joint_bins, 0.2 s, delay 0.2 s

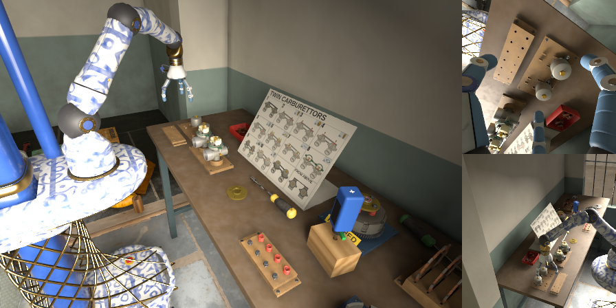R joints -22 34 22 80 -14 68 47, 482 313 1015, 0 0 -100, 100 -3 0, 126, tips 0 -71 147, 62 36 147, -62 35 147. Torso joints 537. Base. Camera 102 -828 1410, 44 73 -52, 86 -50 2

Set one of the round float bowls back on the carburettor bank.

141 136 124 132 126 115 114 176 128 131 128 123 125 128 133 125 128 128 128 128 128
